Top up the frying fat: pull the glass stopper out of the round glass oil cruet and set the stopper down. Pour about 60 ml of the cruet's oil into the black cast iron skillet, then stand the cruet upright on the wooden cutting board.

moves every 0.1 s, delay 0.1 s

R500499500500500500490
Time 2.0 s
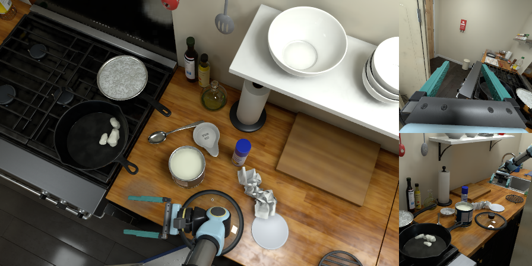C570 R450742283401509510509487599080e482683212

R502501503499501499500
R504503507498503499500
R508507516497505497500
R512511525495508495500
R516515534494512494500
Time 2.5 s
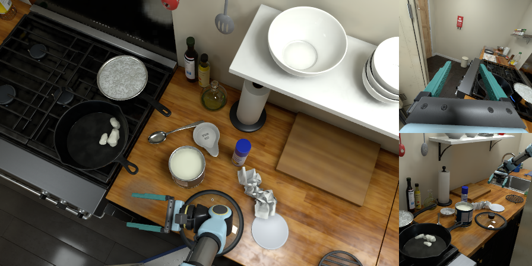C570 R453745290402514517515492598070e482683215

R519517539493515493500
R521519542491515493500
R522519543491516493500
R522519543492517493500
R522518542493517493500
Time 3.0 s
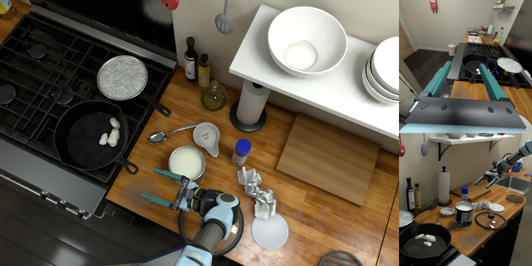C570 R464755313413530540543502590070e483684224

R522518543493517494500
R523518543493517494500
R523518542493518494500
R523518542494518495500
R523518542495518496500
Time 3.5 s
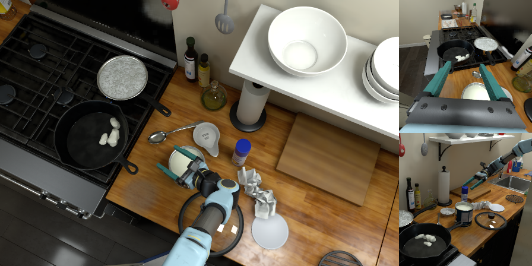C570 R477765336433544560569507572070e482686234

R524518542495519496500
R524517541495519495500
R523517541496519496500
R523517541497519496500
R524517541497519496500
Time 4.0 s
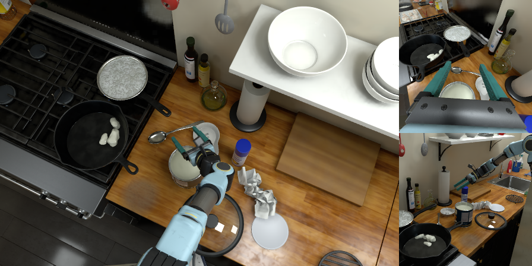C570 R489775360460553575590507543070e481690247

R524516541497519497500e490512528
R524517541498519497500
R523517540499519497500
R524516540499520497500
R524516540500520497500
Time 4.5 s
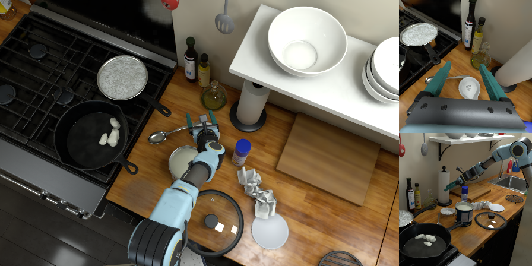C570 R502784382490558581600504509070e476698263

R524516540501520496500
R521516537501518497500
R518514533501516497500
R515510524501512498500
R508506516501508499500
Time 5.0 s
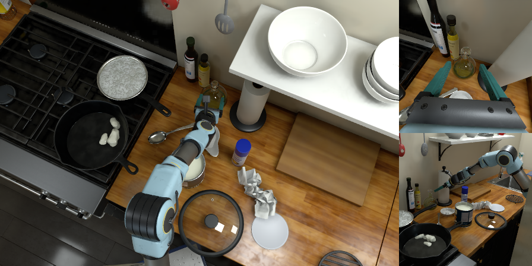C570 R513793401518557580598500478070e471710279

R505502508501505499500
hold
hold
hold
hold
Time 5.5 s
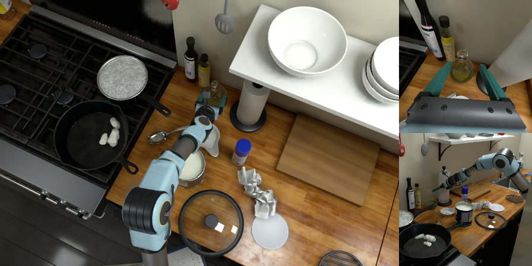C570 R514794403522556580597500474070e469712281

R500499500
R500499501500500500492
R500500504
R500502509
R501505516501499500500
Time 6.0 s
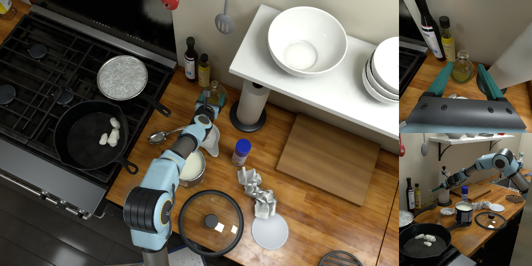C570 R514794405522556580597500474062e470713283

R502509521501499500494
R502511525
R504512525500499500500
R504512522
R504510517
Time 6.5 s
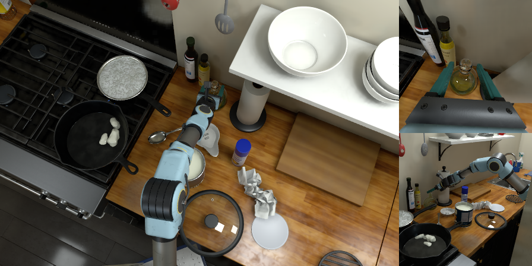C570 R515800418521556580597500475056e480722291

R502507511
R502503506
hold
R500499501
hold
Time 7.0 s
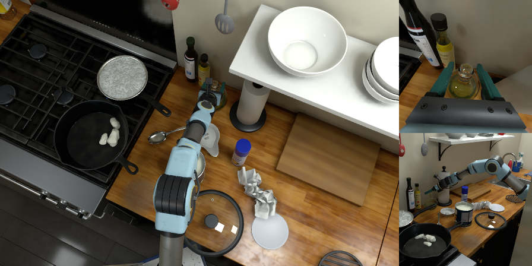C570 R516803422520556581597500475056e485726293

R500499499500500500460
R500499499500500500460
R500498499500500500460
R500499499500500500460
R500499499501500500466
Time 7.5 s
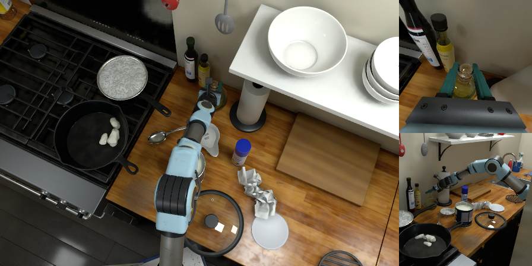C570 R516803421521556580597500475032e485726293

hold
R499499500500500500500
hold
R500499500
hold
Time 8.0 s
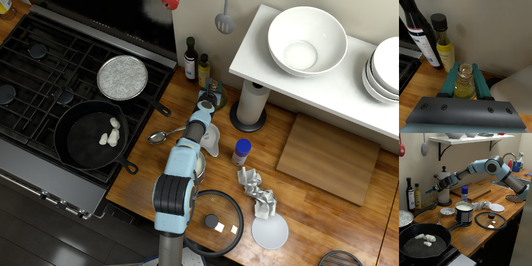C570 R516803421520555581597500475032e484726293

hold
hold
hold
R499497500
R499495500
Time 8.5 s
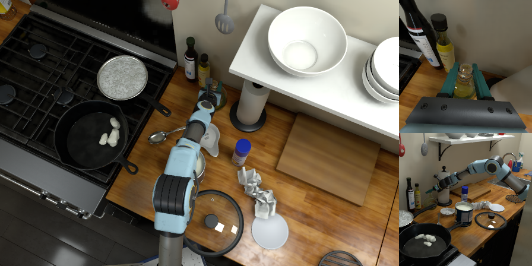C570 R516803421521556581597500475032e484726293

R499491500
R499487499
R501483499
R500482499
R500486499500499500500
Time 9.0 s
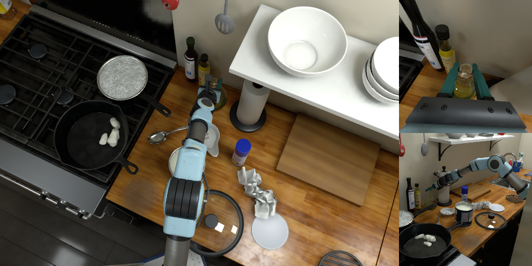C570 R516796422521555581597500475032e493723289

R500489499
hold
hold
hold
R495494500500499500500
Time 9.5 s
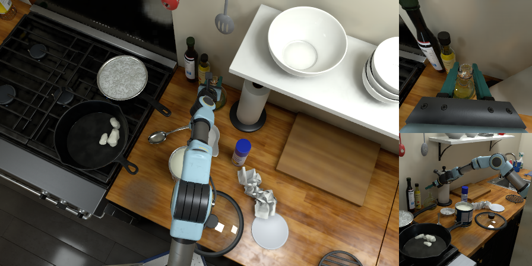C570 R516793421520555581597500476032e496722288

R490489501500497500500
R480485501500495500500
R470485501500493501500
R461492502500491501500
R459504503500489500500
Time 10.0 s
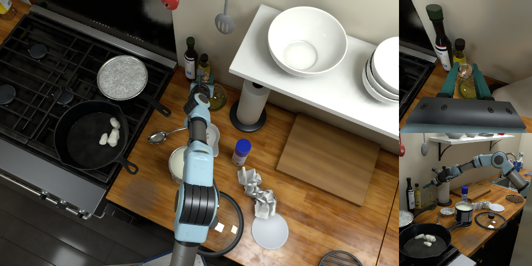C570 R503787422511556582599500486032e499720286

R462521504500489500500
R470534505500489500500
R482545506500489500500
R490550507500489501500
R491550507500489501500
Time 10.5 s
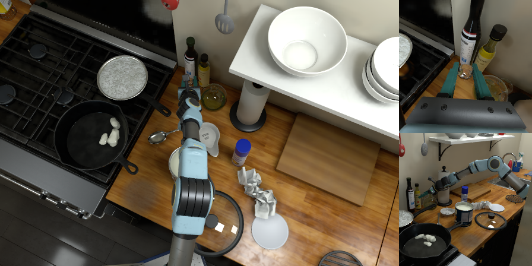C570 R489807426494556583600500507032e496730294

R487547506501489500500e493530520
R482543504501490500500e489528518
R479538503500491500500e493527515
R483530501500493500500
R488522499500494500500
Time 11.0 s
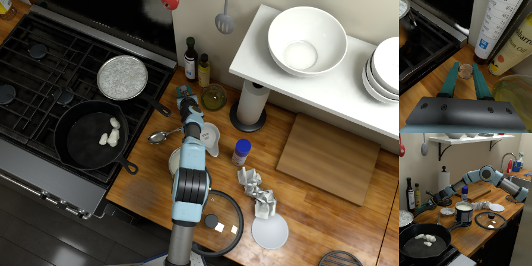C570 R480830428480556581597500524032e493745303

R494513499
R498508499500498501500
R499502499
hold
hold
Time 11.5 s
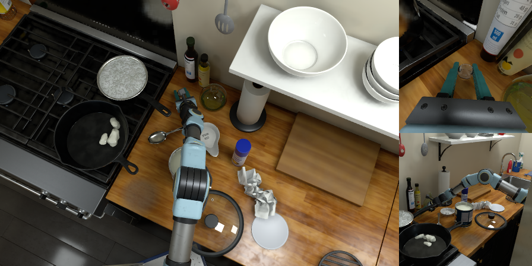C570 R479835428476556580596501528032e494748304

hold
hold
hold
R500498499
hold
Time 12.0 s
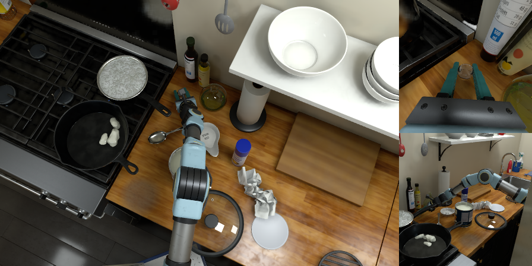C570 R479835428476556580596501528032e494748304

R500498499
hold
hold
hold
R501500499
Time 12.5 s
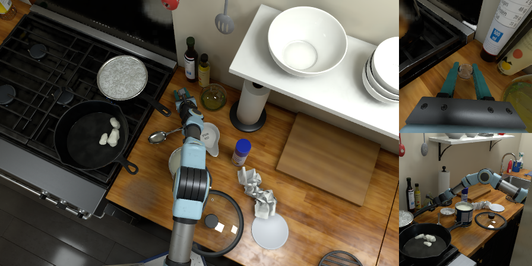C570 R479834428476556580596501528032e494748304

R501501499
R500501499
R500501499
R500502499
R500502500
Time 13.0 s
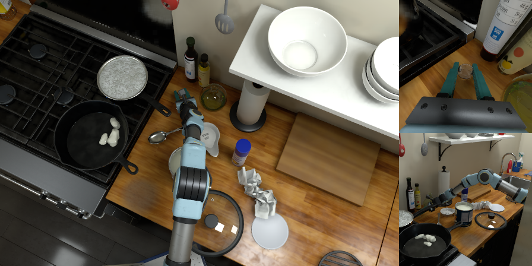C570 R479835428476556580596500528032e494748304

R500499499
hold
R500499500
hold
hold
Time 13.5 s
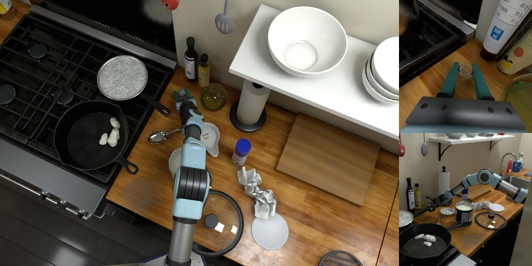C570 R479835428476556580596501528032e494748304

hold
R500499499500500500526
hold
hold
hold
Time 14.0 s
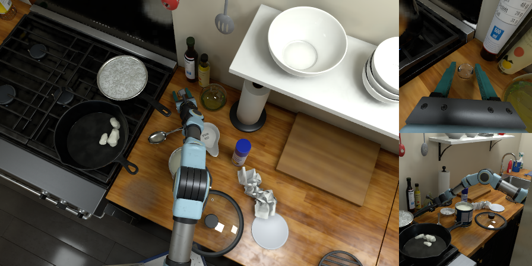C570 R479835428476556580596501528055e494748304

hold
hold
hold
hold
R500495499500500499507
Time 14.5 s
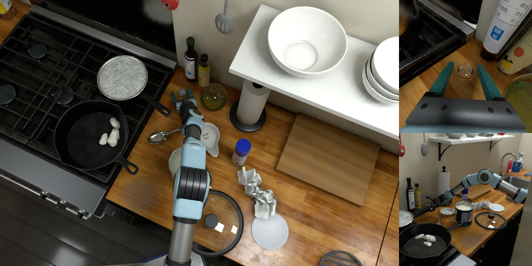C570 R479835428476556580596501528058e494748304

R501490498500501499512
R503481497500502500500
R506473496500504500500
R511464496500507500500
R513458494500510500500
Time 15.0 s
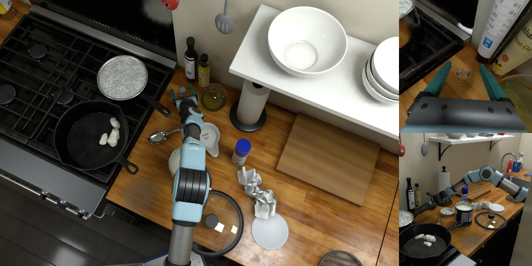C570 R481824427482556581598500522070e494739300

R513454490500512500500
R511454485500513499500
R511456478500514499500
R510459472500514499500
R516465468500515499500
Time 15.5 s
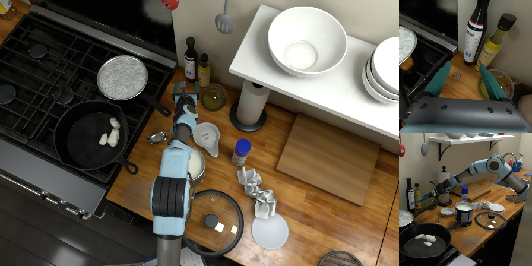C570 R487800417502556583600500498070e477719288

R523474467500515499500
R531488471500514500500
R536500478500514500500
R536509487500513499500
R531513495500511499500
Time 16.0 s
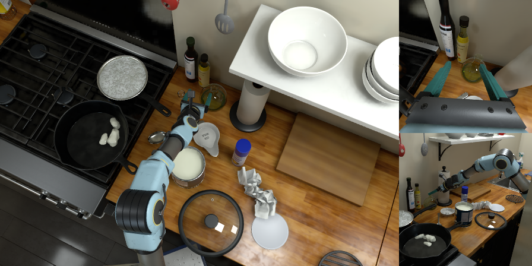C570 R504796404523555580596500473070e463714282

R523513501500508499500
R514509503500505499500
R506504502
hold
R500499500
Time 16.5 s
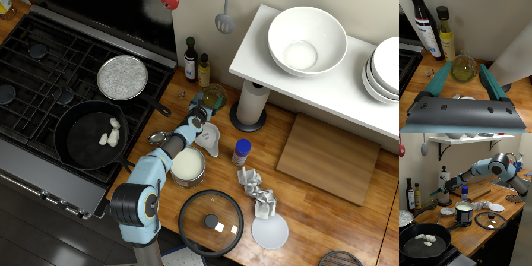C570 R510800405529555578594499465070e460719286

hold
hold
hold
R501502502500500501492
R502505506
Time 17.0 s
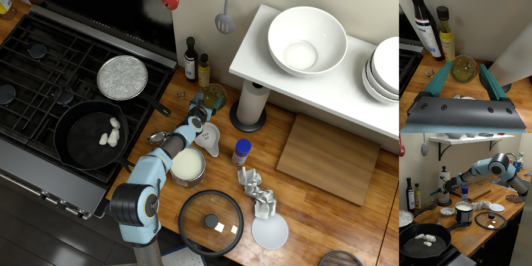C570 R510801406529556578594500465066e461719286

R505509511
R505512516500499500494
R507515519
R507515520500500501500
R506513518
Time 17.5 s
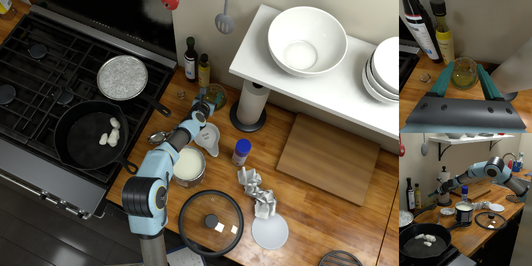C570 R513808415528556578594500466056e467727293

R506510515
R504507510
R502503506
R501501502
hold
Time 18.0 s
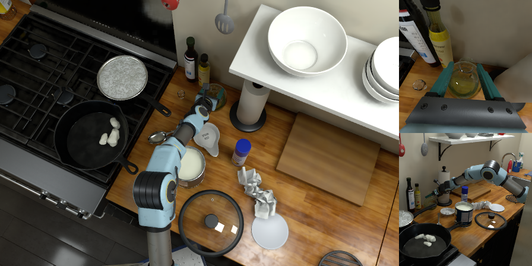C570 R515812420528556578594501465056e471732297

hold
R500498500500500500460
R500498500500500500460
R500499499500500500460
R500499499500500500460
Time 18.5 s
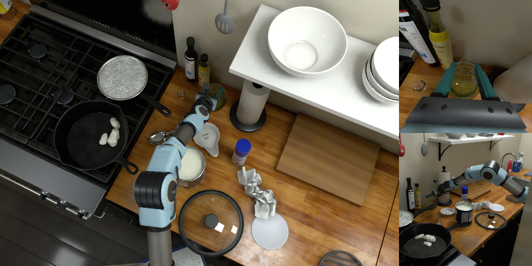C570 R515812420528556578594501465036e471732297

R500499499500500500464
hold
hold
hold
hold
